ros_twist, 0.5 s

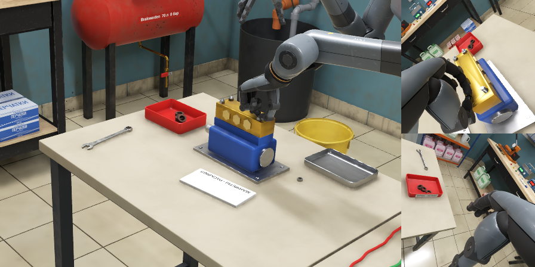R 479 -175 263, 0 0 -100, 100 0 0, 96, tips 17 -13 122, 29 106 123, 6 107 125, -18 107 121. L 501 278 144, -1 0 -100, -71 71 1, 0, tips 16 -33 107, 25 -57 109, 6 -44 68, -13 -40 60. Base. Camera 634 1745 787, 0 -90 -43, -100 -3 5

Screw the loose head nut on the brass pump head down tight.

right_twist: {linear: {x: 0.000, y: 0.000, z: 0.000}, angular: {x: 0.00, y: 0.00, z: 0.00}}
right_gripper: {position: 0.096}
right_thumb: {thumb_x: 0.000, thumb_y: 0.000, thumb_z: 0.000}
right_index: {index_x: 0.000, index_y: 0.000, index_z: 0.000}
right_middle: {middle_x: 0.000, middle_y: 0.000, middle_z: 0.000}
right_ring: {ring_x: 0.000, ring_y: 0.000, ring_z: 0.000}
left_twist: {linear: {x: 0.001, y: -0.006, z: 0.002}, angular: {x: -0.02, y: -0.01, z: -1.59}}
left_gripper: {position: 0.001}
left_thumb: {thumb_x: -0.009, thumb_y: 0.037, thumb_z: 0.017}
left_index: {index_x: 0.002, index_y: -0.037, index_z: 0.022}
left_middle: {middle_x: 0.000, middle_y: 0.000, middle_z: 0.003}
left_ring: {ring_x: 0.000, ring_y: 0.000, ring_z: 0.003}
cmd_vel: {linear: {x: 0.000, y: 0.000}, angular: {z: 0.000}}
